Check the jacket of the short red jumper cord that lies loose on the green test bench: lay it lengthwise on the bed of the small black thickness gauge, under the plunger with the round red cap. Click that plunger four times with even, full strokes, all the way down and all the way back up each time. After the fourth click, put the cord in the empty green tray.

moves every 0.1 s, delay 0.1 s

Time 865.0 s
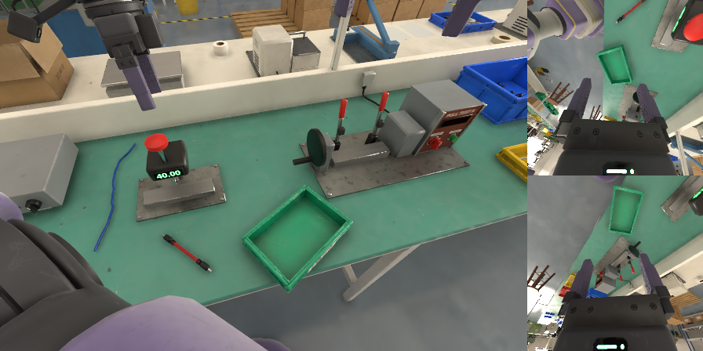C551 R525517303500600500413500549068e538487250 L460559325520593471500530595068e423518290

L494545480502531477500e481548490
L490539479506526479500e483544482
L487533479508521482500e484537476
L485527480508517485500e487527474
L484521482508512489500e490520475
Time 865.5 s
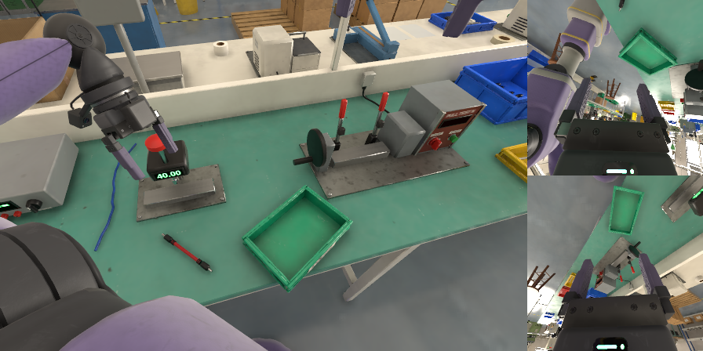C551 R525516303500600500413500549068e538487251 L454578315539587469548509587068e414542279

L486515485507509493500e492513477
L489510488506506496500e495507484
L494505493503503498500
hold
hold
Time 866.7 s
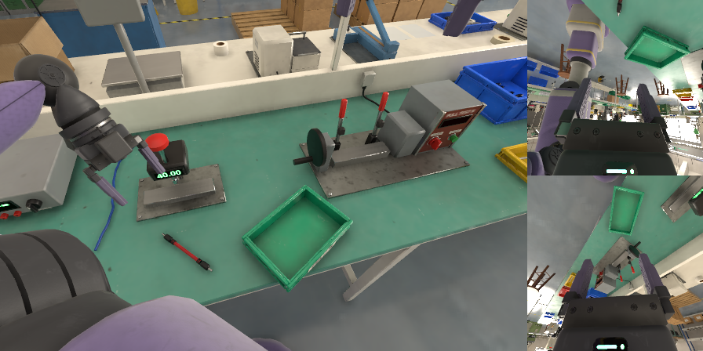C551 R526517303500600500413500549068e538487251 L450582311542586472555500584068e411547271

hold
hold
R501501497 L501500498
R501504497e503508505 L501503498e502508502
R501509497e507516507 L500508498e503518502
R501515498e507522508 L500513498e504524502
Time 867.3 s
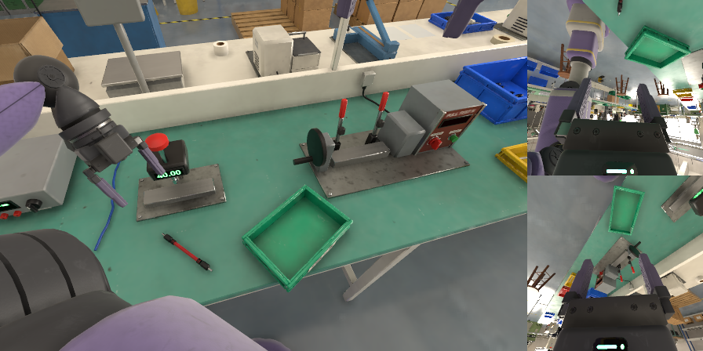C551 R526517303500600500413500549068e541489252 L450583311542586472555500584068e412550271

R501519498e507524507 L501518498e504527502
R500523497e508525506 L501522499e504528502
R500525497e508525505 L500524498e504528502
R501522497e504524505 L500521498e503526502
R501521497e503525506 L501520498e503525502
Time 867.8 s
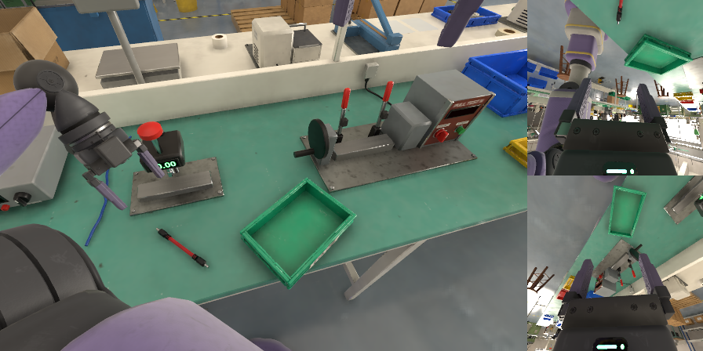C551 R525519303500600500413500549068e545491252 L449584310542586472555500584068e413555270

R500521497e503526506 L500520498e503524502
R501520497e502525506 L500519498e503524503
R501520498e502525506 L501519498e503524503
R501520498e501524506 L501519498e503523503
R500520497e501524506 L500519498e502522503
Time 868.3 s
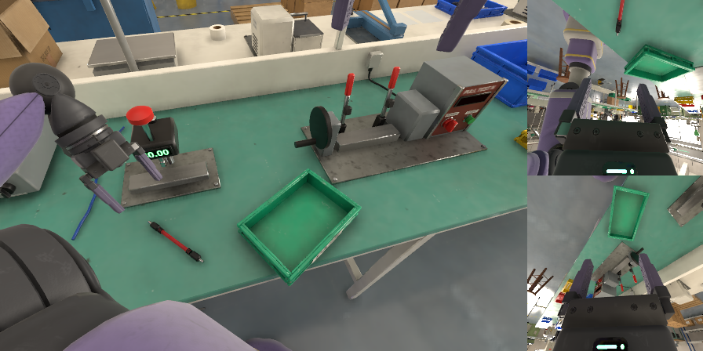C551 R524519301500600500413500549068e547491253 L448584309542586472555500584068e414557269

R500520497e502525506 L500520498e502523503
R501519498e501524506 L500518498e503523503
R501519498e501523505 L501517499e503522503
R500519497e501523505 L501518499e502521503
R500520497e502525506 L500520498e502522502
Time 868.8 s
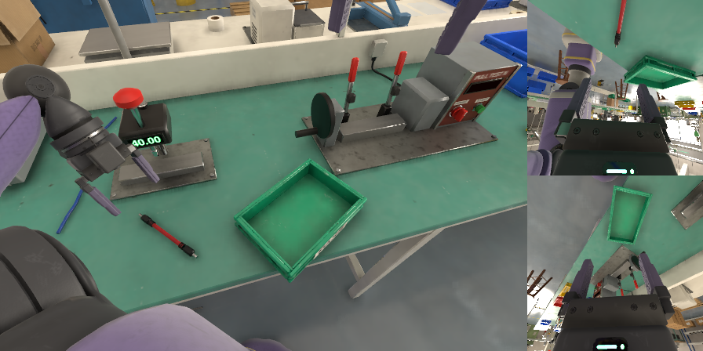C551 R524519300500600500413500549068e548493254 L448584308542587472554500584068e414560268

R501520497e502525506 L500520498e502523502
R501520498e501525506 L501519498e502522503
R500520498e501525507 L501519498e501520502
R500519497e502525507 L500518498e500518502
R500516497e500524506 L500515498e500517503
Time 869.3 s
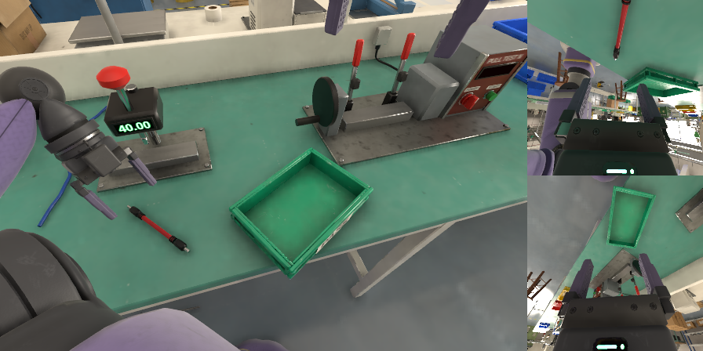C551 R522518298500600500413500549068e550495254 L447584306542586472554500584068e414561266

R500510497e496520506 L500510498e500515504
R500505497e497513505
Re498506504
L501500498
hold
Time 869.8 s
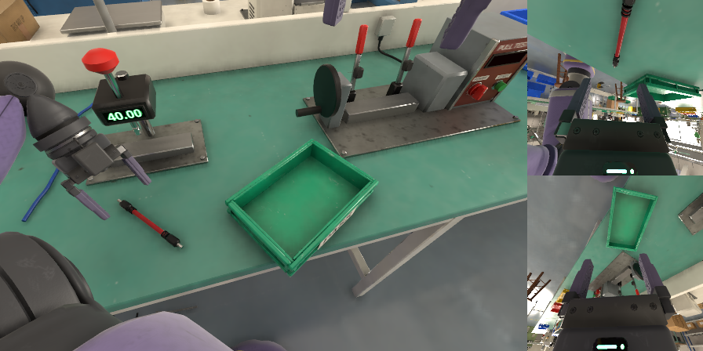C551 R522516297500600500413500549068e549495255 L446581304542587473555500584068e414559266

R501500498 L500500499
L500500499500500500488
L496502502e498495502
L489505506501500500476e496489503
L480511513e494482506
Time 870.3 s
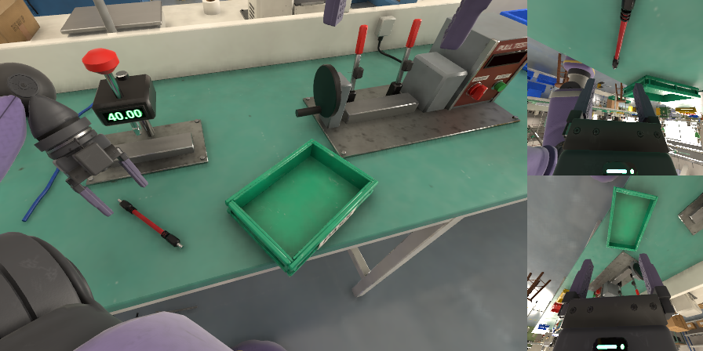C551 R522516297500600500413500549068e549495255 L443583306542586473555500584042e413557266

L471517519500500500494e494475512
L472522519e497477514
L480524513501500501500
L489521506
L496515501
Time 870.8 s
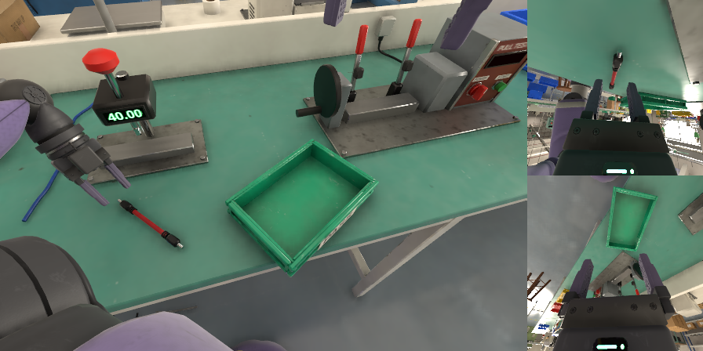C551 R522516297500600500413500549068e549495254 L432595315542586472555500584036e412549271

L500509499
hold
L500499498
hold
hold
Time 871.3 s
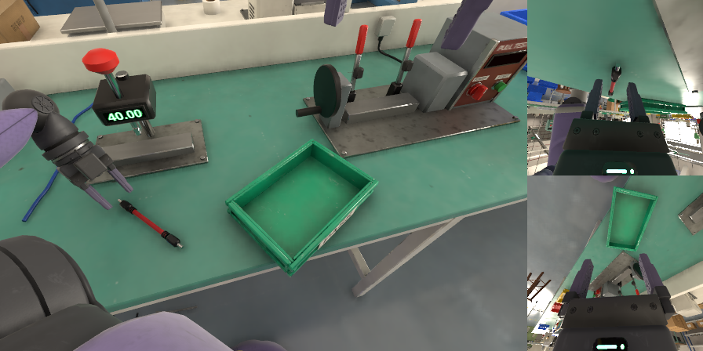C551 R522516297500600500413500549068e549495255 L431597315542587473555500584036e412549271

L501501498
L501504497
L501506497
L501509497
L501509498
L501506498
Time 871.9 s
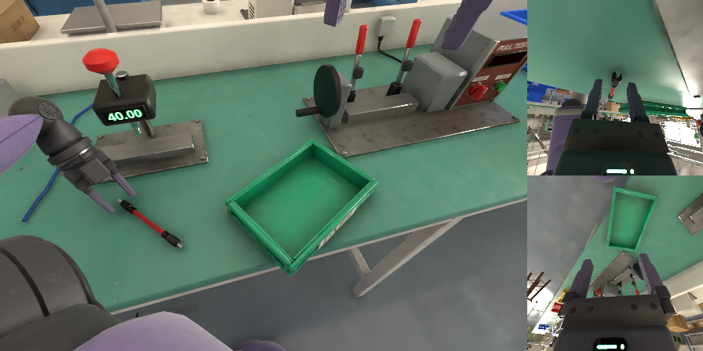C551 R522516297500600500413500549068e549495255 L432602315542586472555500584036e412550272

hold
L500500498
L500499498500500500464
hold
hold
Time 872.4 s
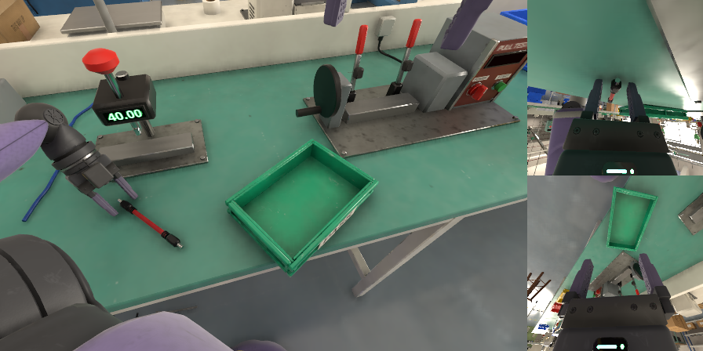C551 R522516297500600500413500549068e549495255 L432602315542586472555500584023e412550272

hold
hold
hold
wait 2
L501494498
L501489498501499500500
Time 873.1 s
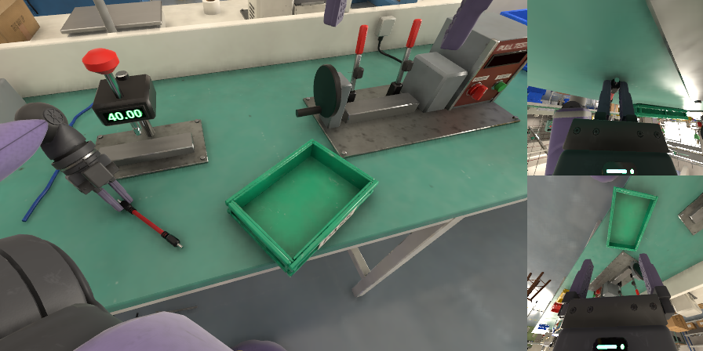C551 R522516297500600500413500549068e549495254 L432601315542587473555500584012e412550272

L499483499501497500500
L498479502501493499500
L494483509502483498500
L490488516504474498500
L487492521506467498500
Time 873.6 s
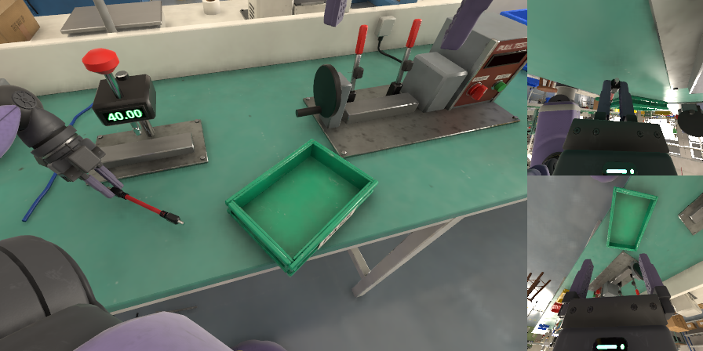C551 R522516297500600500413500549068e549495255 L428593321549587492526494596012e411551269

L485495524507464499500e499505491
L484497524507466500500
L485497524506471501500
L488498526504481501500
L490500527502490500500
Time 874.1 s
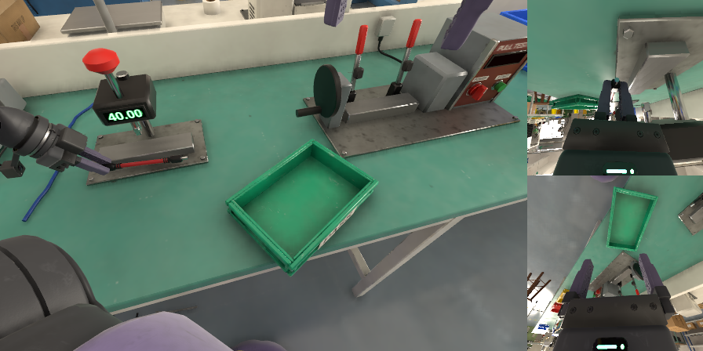C551 R522516297500600500413500549068e549495255 L420592334546586524477485596012e412553268

L493501525
L494501523
L495500517
L495498510501499502500
L497497503
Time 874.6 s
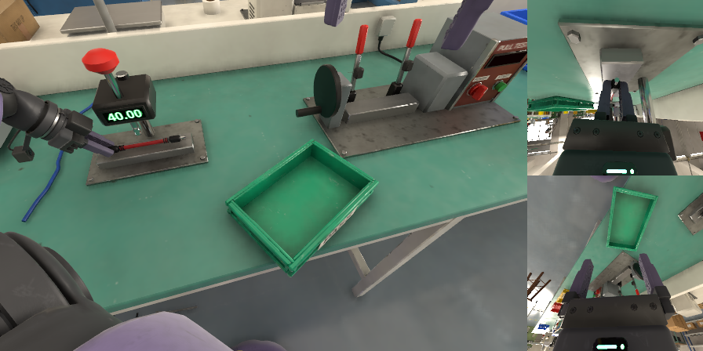C551 R522516297500600500413500549068e549495254 L417593345545586526474485595012e415546280

hold
hold
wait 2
L502499496
L502500495
L502501495
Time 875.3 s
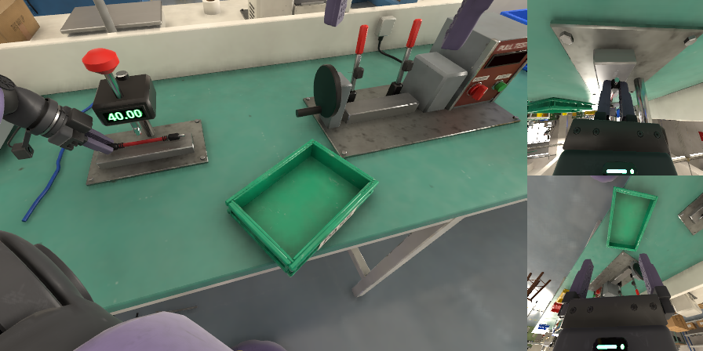C551 R522516297500600500413500549068e549495254 L416593346544586526474484595012e416546280

L502502495
L502501495
L502500495501500500511
hold
L502499496500500500500
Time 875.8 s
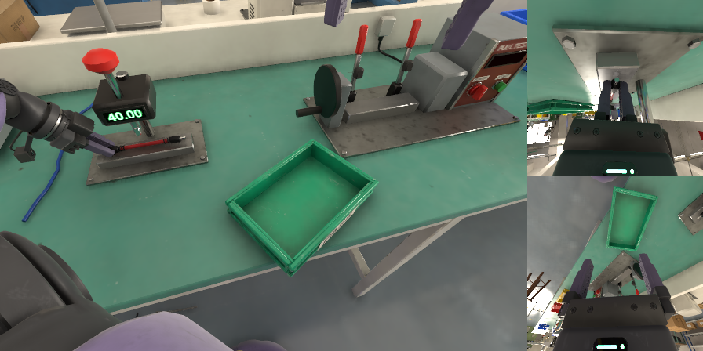C551 R522516297500600500413500549068e549495254 L417595345544586527474484595021e415547279

hold
hold
L501498496
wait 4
L502498496
L502497495
hold
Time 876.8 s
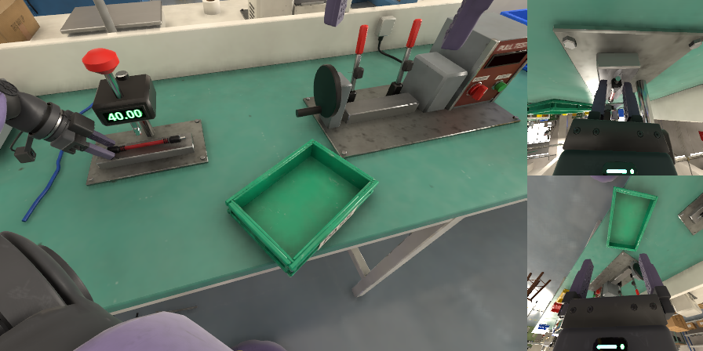C551 R522516297500600500413500549068e549495254 L417594345544586527474484595023e415547279

hold
hold
L500496496
L498493495
L494488493
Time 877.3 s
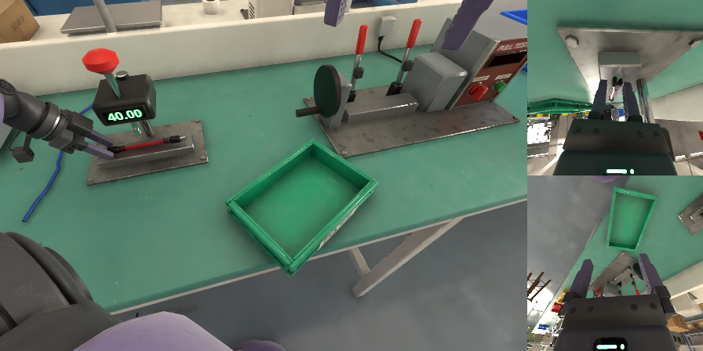C551 R522516297500600500413500549068e549495254 L416592344544586527474484595023e415547279

L490482491500499499497
L491471491499496498500
L495461492498493497500
L501452495498491495494
L506445498498489493489
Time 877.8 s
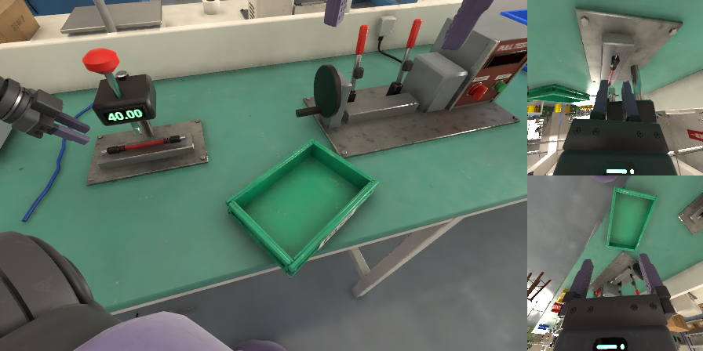C551 R522516297500600500413500549068e550495254 L412575342546584530464487592014e413544277

L509442499497487492500
L512443501498487493500
L518446505498488493500
L524449508499489493492
L528459510500490494500
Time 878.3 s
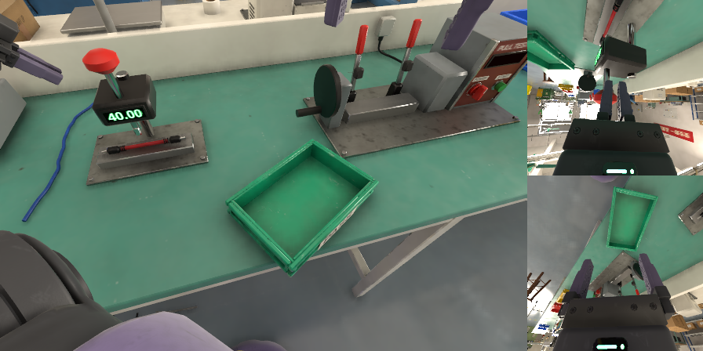C551 R522516297500600500413500549068e549495254 L420546345548579538442497581000e414536281

L530471510500492495500
L528486509500496497500
L525499507500498498500
L518505504
L512504502
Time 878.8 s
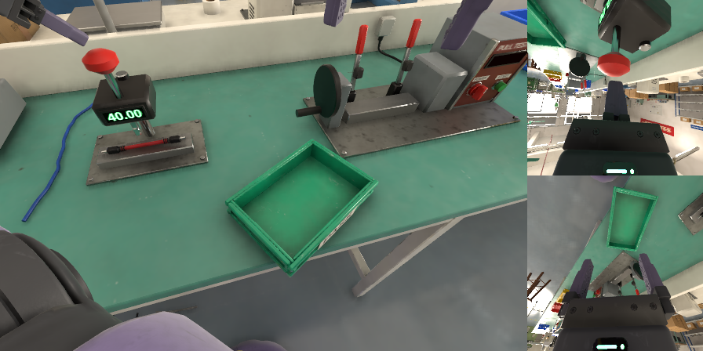C551 R522516297500600500413500549068e549495254 L433540350548577542435500576000e415532282

hold
L502500498
hold
hold
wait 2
L501499499
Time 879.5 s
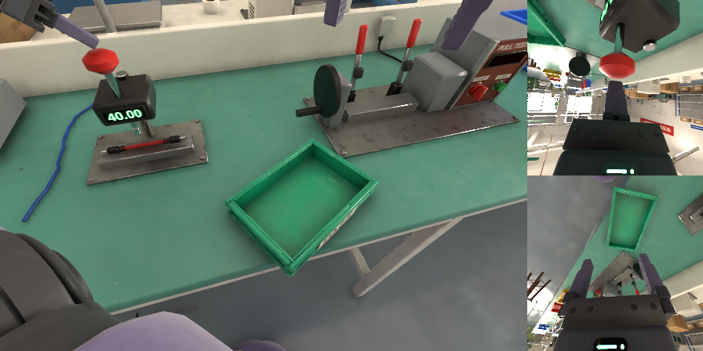C551 R522516297500600500413500549068e549495254 L434541351549577542435500576000e415533282

L500499499
hold
hold
hold
L502505497
L502510497
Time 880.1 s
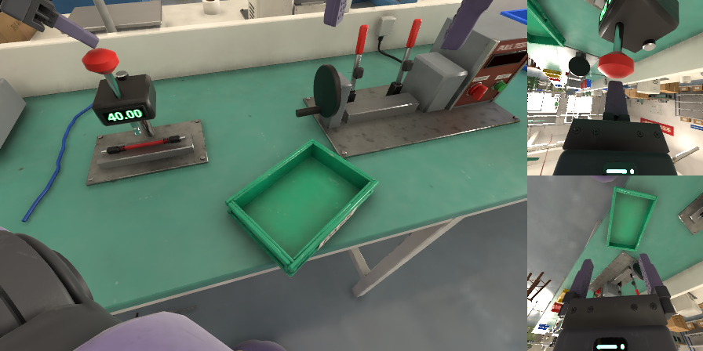C551 R522516297500600500413500549068e549495254 L434542351549577542435500576000e415533282

L501514497
L501516497
L501514497
L501511498
L501508498e498498498
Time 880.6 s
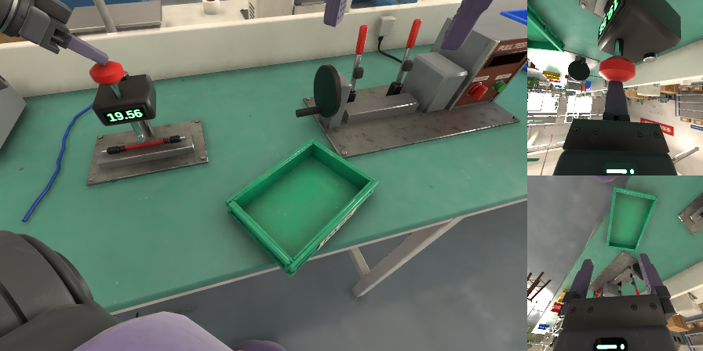C551 R522516297500600500413500549068e549495255 L434549351549576542435500576000e414537281

L500506498
L500505498
hold
hold
L501499498
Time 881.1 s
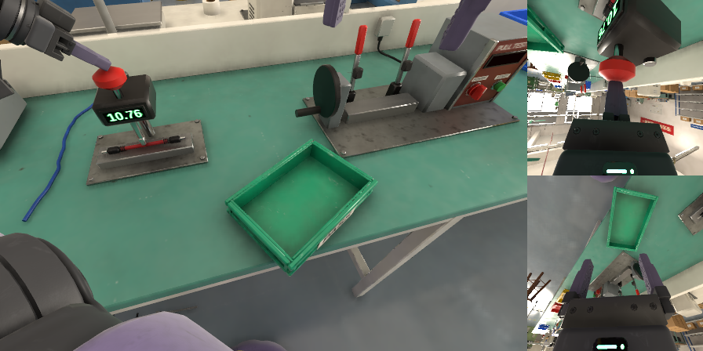C551 R522516297500600500413500549068e549495255 L434550352549576543435500576000e413537280

L501493498
L501486498
L501482498
L501482498
L501484498
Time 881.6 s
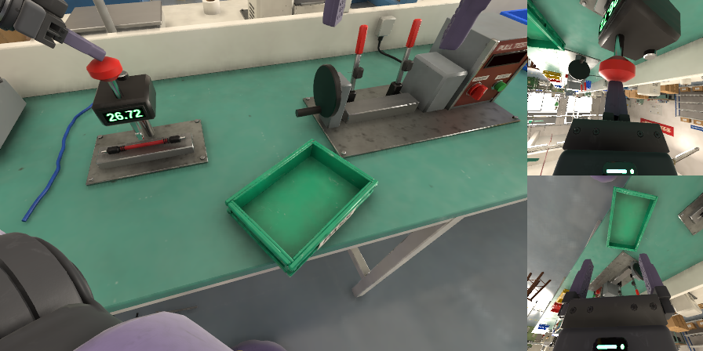C551 R522516297500600500413500549068e549495255 L434544351549577542435500576000e414533282

L501490498
hold
L501504498
L501511498
L501514498
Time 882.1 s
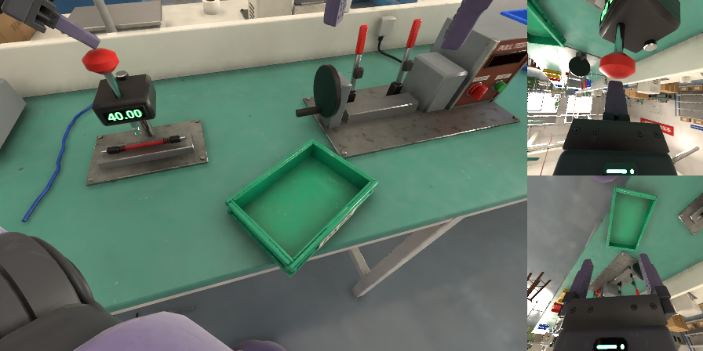C551 R522516297500600500413500549068e549495254 L434542351549577542435500576000e414534282

L500515497
L500514497
L500512497
L500508498
L500506498
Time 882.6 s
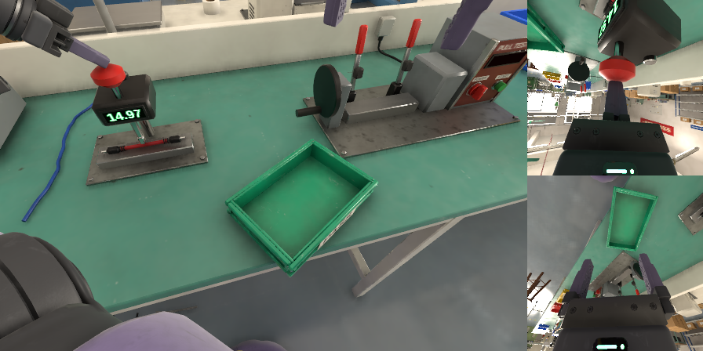C551 R522516297500600500413500549068e549495255 L434549351549576542435500576000e413537280

L500505498
L500504498
L500499498
L500494498
L501486498
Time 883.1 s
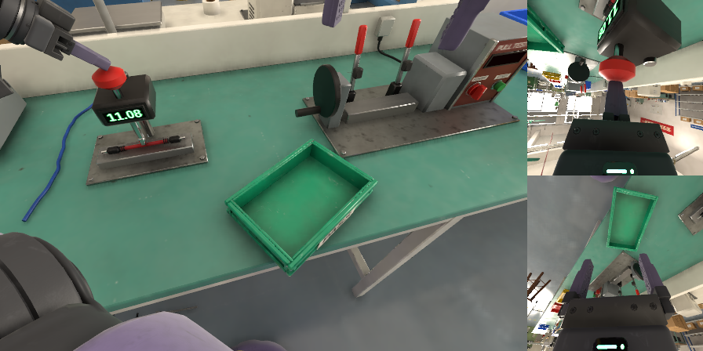C551 R522516297500600500413500549068e549495255 L434549351549576542435500576000e413536281

L501481498
L501481498
L501484498
L501491498
L501497498
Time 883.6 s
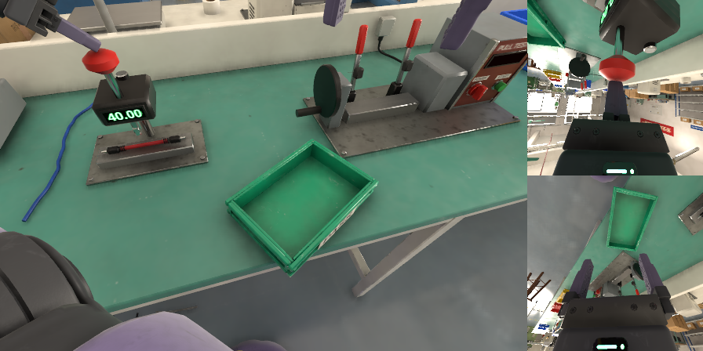C551 R522516297500600500413500549068e549495254 L434541351549577542435500576000e415532282

L501504498
L501510497
L501514497
L500516498
L500514498
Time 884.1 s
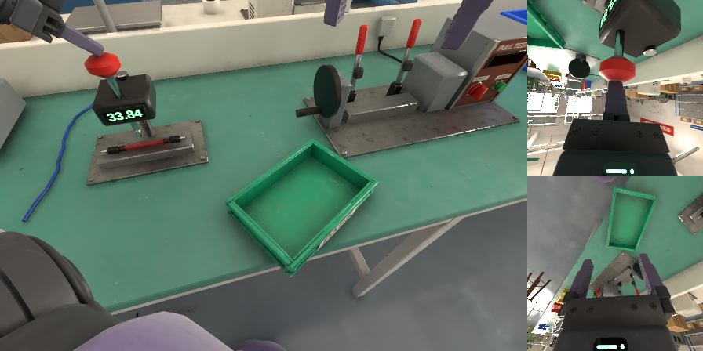C551 R522516297500600500413500549068e549495254 L434546351549576542435500576000e414536281

L500511498
L500508498
L500506498
L500505498
L500504498
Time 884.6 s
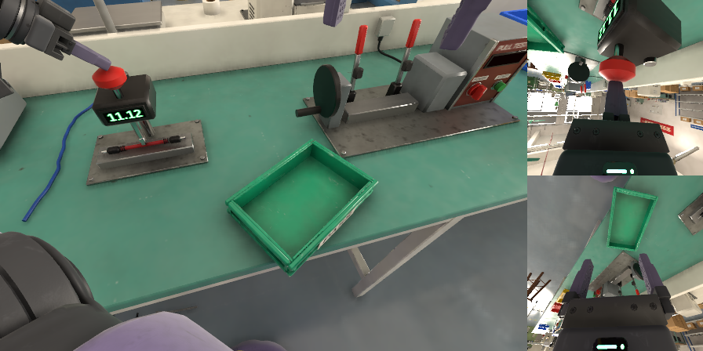C551 R522516297500600500413500549068e549495255 L434549352549576542435500576000e413537280

L500499498
L500494498
L500486498
L501481498
L501481498
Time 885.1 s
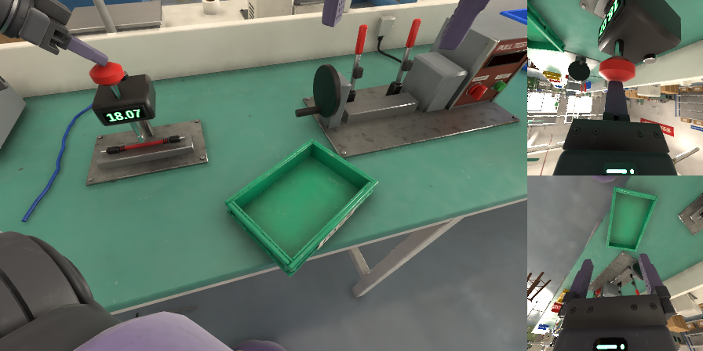C551 R522516297500600500413500549068e549495255 L434545351549577542435500576000e414535282

L501484498
hold
hold
L501504498
L501510498
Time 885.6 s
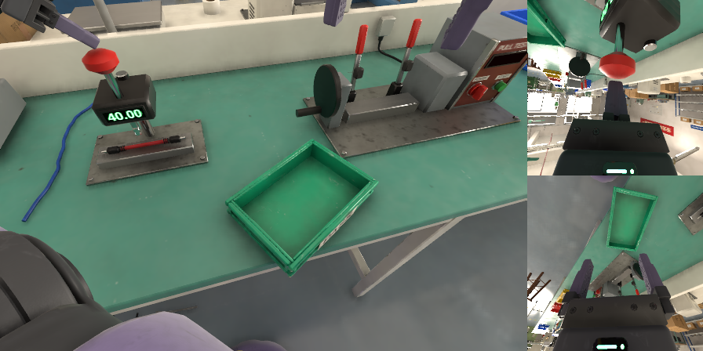C551 R522516297500600500413500549068e549495254 L434541351549577542435500576000e415533282

L501514498
L500516497
L500514497
L500511498
L500508498
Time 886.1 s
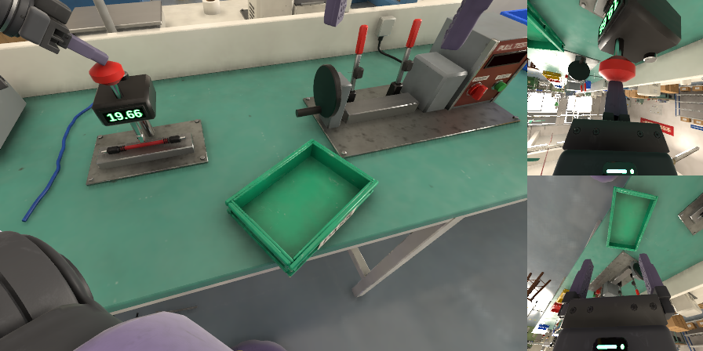C551 R522516297500600500413500549068e549495255 L434549351549576542435500576000e414537280

L500506498
L500505498
hold
hold
L500499498
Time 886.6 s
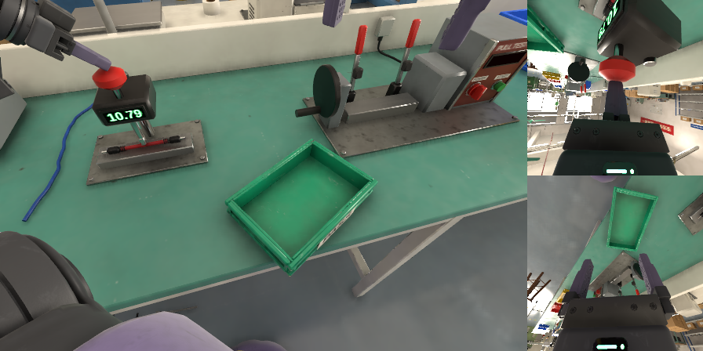C551 R522516297500600500413500549068e549495255 L434550352549576543435500576000e413538281

L500494498
L500486498
L501482498
L501485498
L501490497
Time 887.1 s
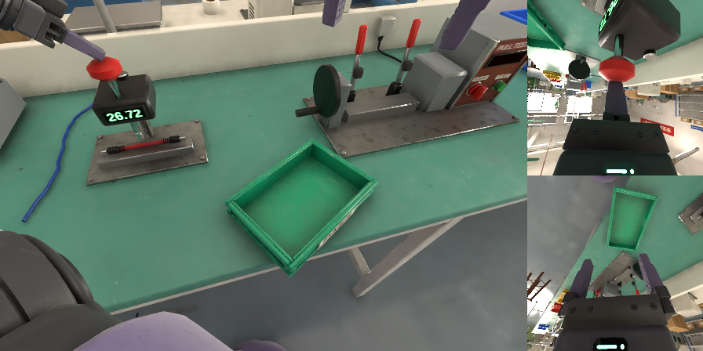C551 R522516297500600500413500549068e549495255 L434543351549577542435500576000e415534282

L499489494
L496487489500501501510
L489490481500502502506
L482498476500505504512
L475514480499511508500
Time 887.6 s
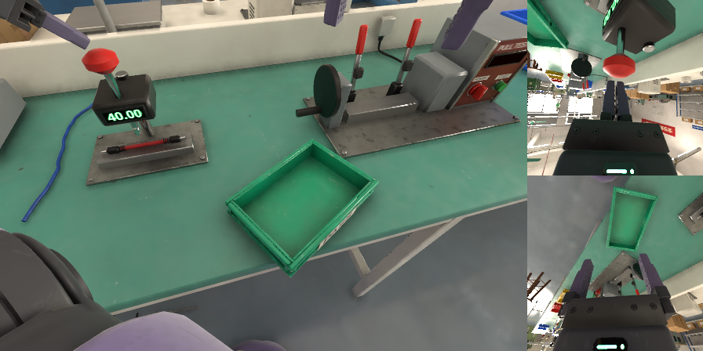C551 R522516297500600500413500549068e549495254 L430539345548578541437499578002e414536281

L471530487499516512514
L472543494499516512500e498503496
L477552498500513511505e497506494
L481557498501511510500
L484558498501509508504
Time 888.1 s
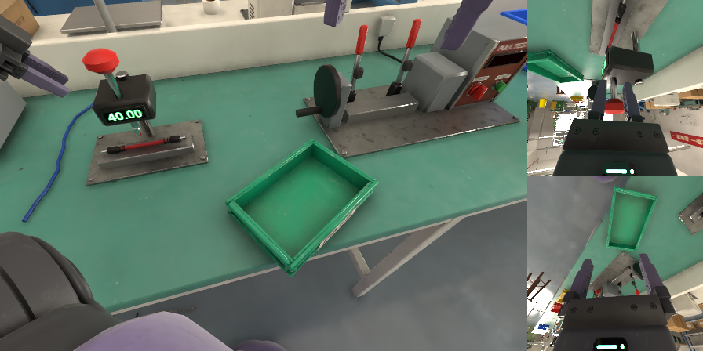C551 R522516297500600500413500549068e549495254 L416561342541587528460489591024e413540277

L488555499501507507500
L492549500501506506500
L500537501501504504500
L507526503501502503500
L508516502
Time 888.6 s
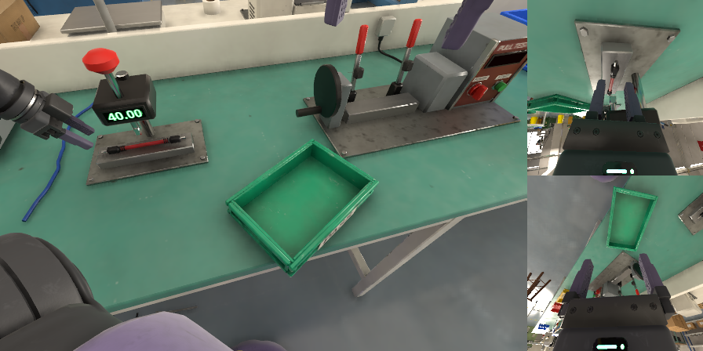C551 R522516297500600500413500549068e550495254 L413587343536590525472485595028e414544278

L506507500
L504502498
hold
hold
hold
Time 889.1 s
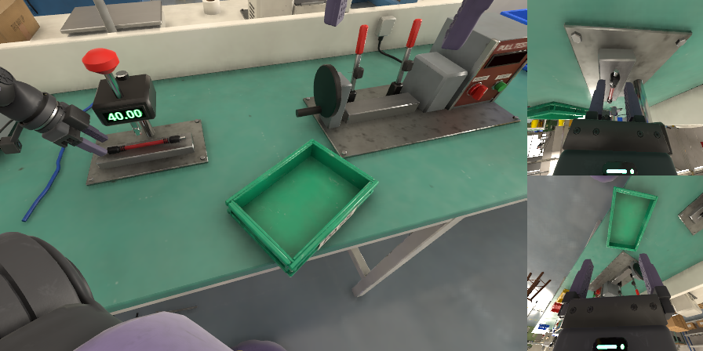C551 R522516297500600500413500549068e549495254 L415591345535590525473484595028e414544278

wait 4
L503500497
L504502497
L505504497e500495502
L505505498e501495503
L504504498
L503503498
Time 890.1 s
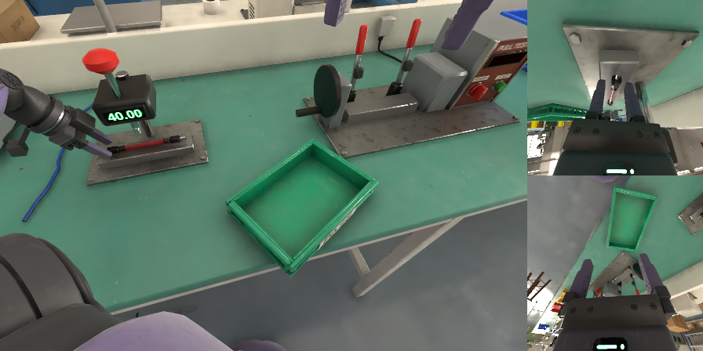C551 R522516297500600500413500549068e549495254 L416594345535590525473484595028e414543279

hold
hold
hold
L501498497501500500472
hold
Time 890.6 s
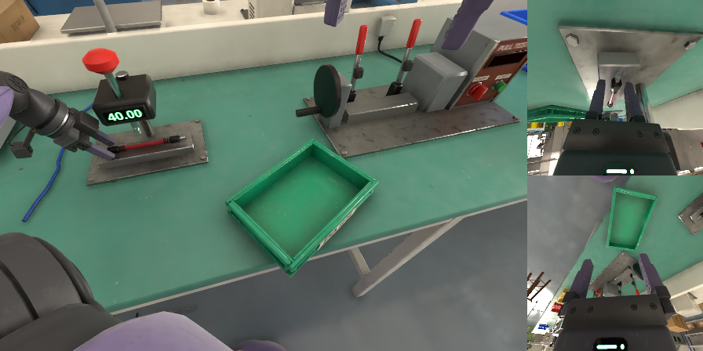C551 R522516297500600500413500549068e549495254 L417594345535590525473484595028e414544279

L501498496500500500500
hold
hold
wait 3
L501496497
L502494496
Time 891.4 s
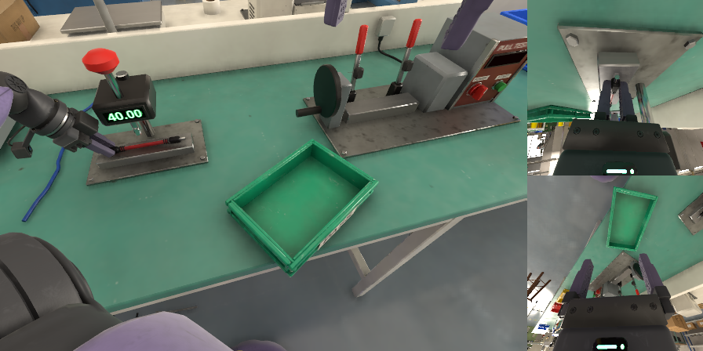C551 R522516297500600500413500549068e549495254 L417594345535590525473484595012e414544279

L504492490
L506491484
L509493476
L514494471499499499500
L523493472498497499500
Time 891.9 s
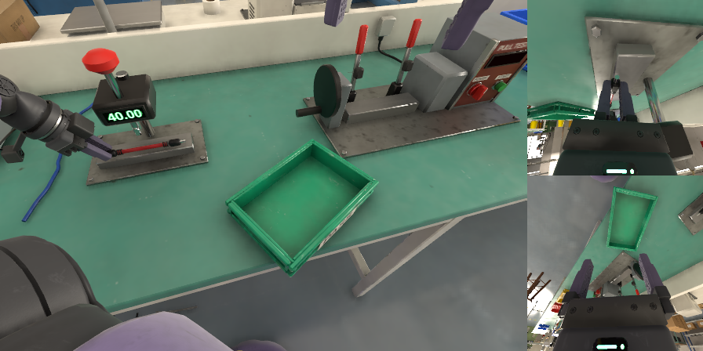C551 R522516297500600500413500549068e549495254 L420591336534590526471484594012e411550268

L535493475498494499500
L545492479497491498500
L551490483497489497500
L554490484497489497500e499496503
R500500498 L555490483496489497500
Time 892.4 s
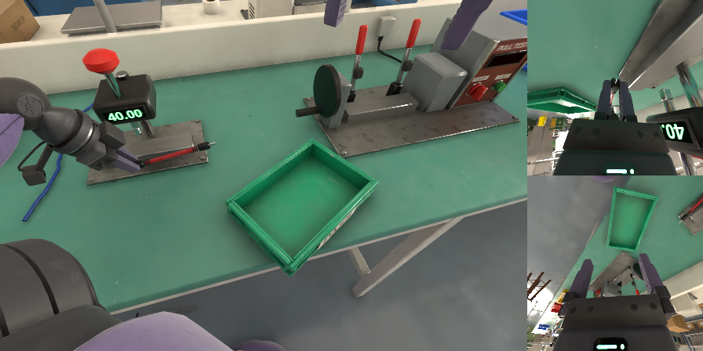C551 R522516297500600500413500549068e549495255 L447586326530591528453489587012e410553261

L554490483496489497500
L554490483497488497500
L555492483497488497500
L554494482497488497500
L553498480497486496500
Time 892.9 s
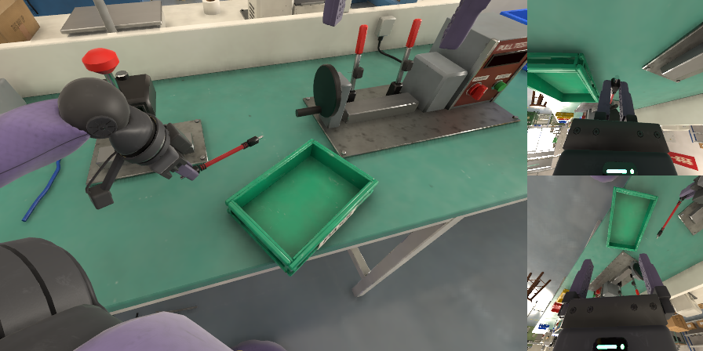C551 R522516297500600500413500549068e549495255 L477582317527591530432496573012e412543276

L552502479496485495500
L551505478496484496500e550441554
L551507477496484496500
L552507477497486495500e575469538
L547506479497487495500e571483525
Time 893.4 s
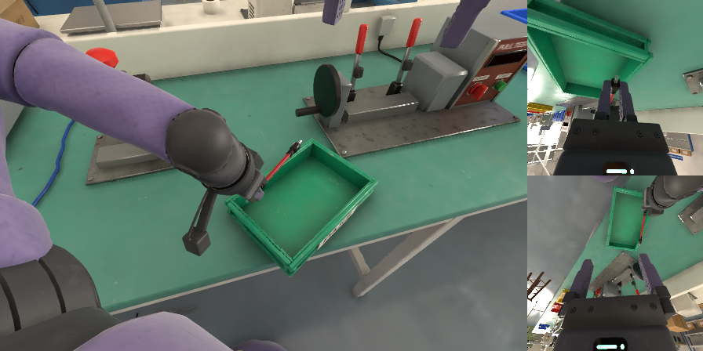C551 R522516297500600500413500549068e548495254 L504585306524591533414504550012e442516303

L535504483497490496500
L522503488498493497500
L510501494
L503500497
hold
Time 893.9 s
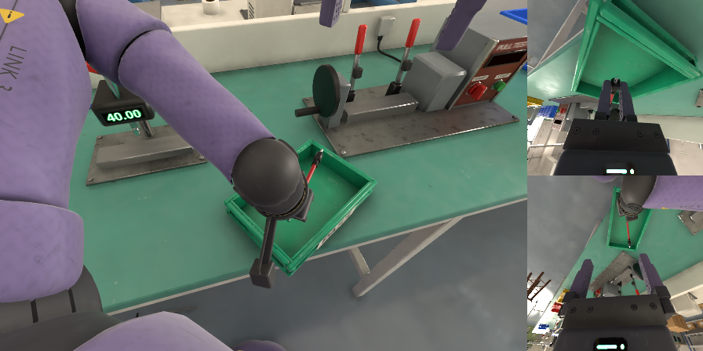C551 R521516297500600500413500549068e548495255 L513587303525591533410509542012e457515307

hold
hold
hold
L500500500
L499500501
hold
